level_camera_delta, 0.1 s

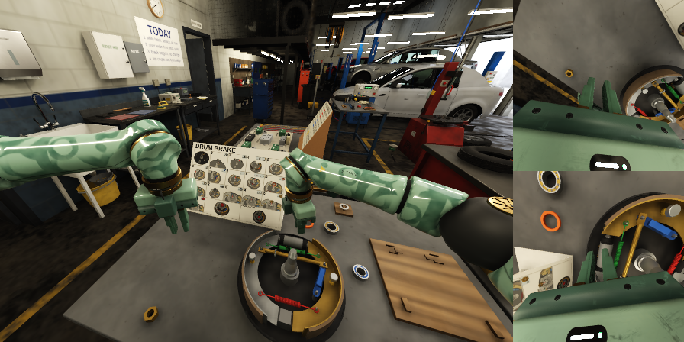R 130 405 356, 15 99 2, 12 0 -99, 13. L -185 326 287, 0 100 1, 97 0 23, 16. Base. Head 14 31. Camera 1395, 0 51 86, 100 0 0

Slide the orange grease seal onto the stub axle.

R521505535505462486500 L500500500 B500500500
